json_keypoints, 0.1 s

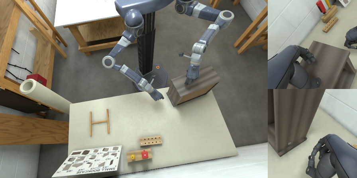R 486 -220 874, 3 30 -95, 96 26 11, 3, tips 18 34 106, 18 58 108, 7 45 63, -10 42 56, -22 41 51. L 534 -38 1092, 0 0 -100, -76 65 0, 44, tips 15 -17 124, 24 -76 125, 7 -77 125, -10 -40 66, -22 -39 60. Base. Camera 792 -545 2031, -38 13 -91, 48 87 -8
{"right": {"points": [482.6, -256.7, 987.9, 474.9, -223.3, 872.3, 496.7, -217.4, 874.8], "thumb": [18.0, 33.6, 106.0], "index": [18.3, 57.8, 108.2], "middle": [6.6, 44.9, 62.8], "ring": [-9.9, 42.0, 56.1], "little": [-21.6, 41.4, 51.2]}, "left": {"points": [533.6, -38.0, 1211.6, 509.2, -17.3, 1091.6, 558.1, -59.1, 1091.7], "thumb": [15.0, -17.3, 124.2], "index": [23.6, -76.2, 125.4], "middle": [6.5, -76.9, 125.2], "ring": [-9.8, -39.9, 66.2], "little": [-21.5, -38.7, 59.8]}, "base": [0.0, 0.0, 0.000]}

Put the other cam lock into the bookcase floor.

{"right": {"points": [487.7, -257.2, 999.7, 479.6, -207.3, 890.3, 499.2, -203.8, 892.3], "thumb": [18.1, 39.0, 102.9], "index": [19.8, 49.5, 103.8], "ring": [-10.4, 41.5, 56.5], "little": [-21.2, 41.4, 51.2]}, "left": {"points": [533.5, -38.0, 1211.9, 509.2, -17.3, 1091.9, 557.9, -59.0, 1091.9], "thumb": [15.4, -17.8, 123.9], "index": [23.6, -76.1, 125.4], "middle": [6.5, -77.3, 125.0], "little": [-21.3, -38.7, 59.8]}, "base": [0.2, -0.1, 0.000]}
